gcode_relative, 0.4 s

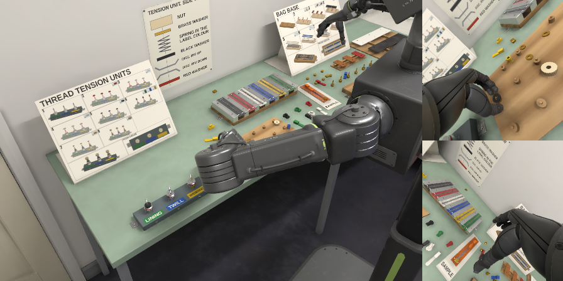R 442 -358 291, 0 0 -100, 100 0 0, 81, tips 13 -10 103, 18 89 104, 3 90 105, -11 90 102, -24 88 86. L 485 219 27, 0 0 -100, -98 21 0, 26, tips 12 -20 105, 20 -58 106, 6 -59 105, -9 -34 55, -18 -33 50. Base. Camera -157 873 933, 54 -53 -65, -72 -69 -4

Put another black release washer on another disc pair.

T2 G91 G1 X0.0 Y0.0 Z0.0 A0.0 B0.0 C0.0 S9.2
T2 M100 (thumb) -0.1 -9.6 0.1
T2 M100 (index) 0.1 11.8 0.2
T2 M100 (middle) 0.0 7.5 0.1
